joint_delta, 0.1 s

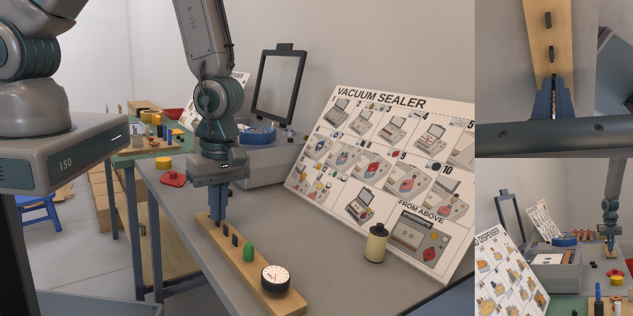R joints 4 41 -5 123 12 16 36, 467 -56 40, 0 0 -100, -81 -58 0, 3. Torso joints 499. Camera 560 -583 337, -10 94 -32, 99 12 3

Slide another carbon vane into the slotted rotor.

R496483495504498512502497
